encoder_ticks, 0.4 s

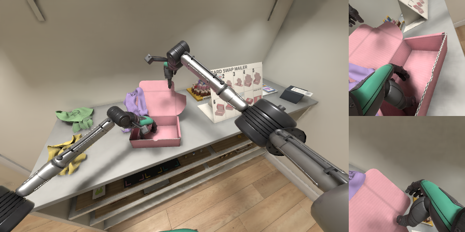R joints 82 11 -53 62 30 -69 35, 735 -40 223, 23 2 -97, 97 10 23, 67, tips 15 6 124, 21 88 126, 4 88 125, -13 89 122, -27 90 109. L joints 48 33 -48 99 46 -66 8, 547 75 23, 0 1 -100, -79 61 0, 52, tips 15 -13 125, 24 -81 126, 6 -80 126, -9 -40 66, -21 -39 60. Torso joints 231. Base. Head -6 33. Camera 150 -9 490, 75 -9 -66, -10 -99 1
2985,2168,1448,2755,2389,1267,2443,67,15,6,124,21,88,126,4,88,125,-13,89,122,-27,90,109,2594,2429,1506,3175,2568,1294,2140,52,15,-13,125,24,-81,126,6,-80,126,-9,-40,66,-21,-39,60,231,0,0,2048,1982,2425

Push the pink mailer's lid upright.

2977,2129,1443,2654,2375,1348,2426,67,15,6,124,21,88,126,4,88,125,-13,89,122,-27,90,109,2570,2419,1498,3175,2501,1301,2212,52,15,-14,125,24,-81,126,6,-80,126,-9,-40,66,-21,-39,60,231,0,0,2048,1983,2425
